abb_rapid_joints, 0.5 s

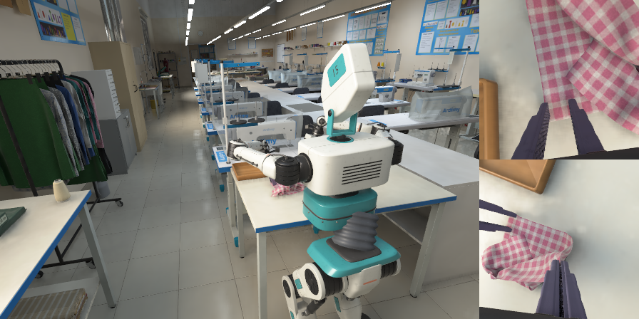R joints 88 40 -80 89 -80 82 39, 523 -131 126, 4 34 -94, 17 -93 -33, 2. L joints 92 24 -106 72 -70 64 -51, 552 71 17, -1 -30 -95, -100 6 -1, 31. Torso joints 276. Base. Camera -758 658 743, 89 -26 -37, -30 -95 -5
T_ROB_R: MoveAbsJ [88.1,40.1,-80.2,88.6,-80.4,82.1,39.0], vmax, fine, tool0;
T_ROB_R: g_MoveTo 1.6;
T_ROB_L: MoveAbsJ [91.5,23.9,-105.7,72.0,-70.5,64.2,-51.0], vmax, fine, tool0;
T_ROB_L: g_MoveTo 31.3;
Set_torso [276.2];
Set_base [0.0,0.0,0.0];

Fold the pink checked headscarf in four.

T_ROB_R: MoveAbsJ [88.1,40.0,-80.2,88.4,-80.4,82.1,38.9], vmax, fine, tool0;
T_ROB_R: g_MoveTo 0.0;
T_ROB_L: MoveAbsJ [91.2,23.7,-105.9,71.8,-70.7,63.9,-50.9], vmax, fine, tool0;
T_ROB_L: g_MoveTo 24.1;
